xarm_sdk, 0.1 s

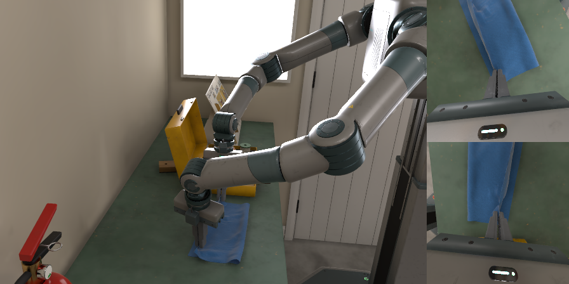R 588 146 44, -1 18 -98, 99 -10 -2, 4. L 623 401 41, -1 -27 -96, -93 36 -9, 2. Base. Camera 505 1322 738, 9 -92 -38, -99 -11 3
right.set_servo_cartesian([587.6, 146.1, 43.6, -178.6, -10.2, 83.7])
right.set_gripper_position(30)
left.set_servo_cartesian([623.4, 401.0, 40.8, -174.8, -14.9, -112.4])
left.set_gripper_position(15)
base.move(0.0, 0.0, 0.0)

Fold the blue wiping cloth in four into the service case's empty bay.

right.set_servo_cartesian([604.4, 142.3, 20.5, -179.0, -10.0, 83.5])
right.set_gripper_position(112)
left.set_servo_cartesian([641.3, 399.9, 19.7, -174.6, -13.9, -112.5])
left.set_gripper_position(58)
base.move(-0.1, 0.0, 0.0)
